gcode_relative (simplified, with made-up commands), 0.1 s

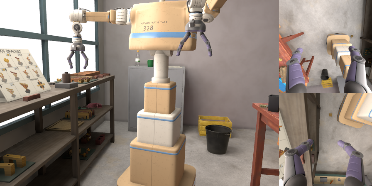R 300 -458 992, 0 0 -100, -24 97 0, 69, tips 0 -43 146, 0 43 146. L 410 272 1082, 0 0 -100, 0 -100 0, 126, tips 0 75 146, 0 -74 147. Base. Camera 1535 434 1078, -92 -35 -17, -36 93 1

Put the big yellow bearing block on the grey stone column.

T1 G91 G1 X-6.1 Y3.4 Z-15.4 A0.0 B0.0 C0.0 S69.8
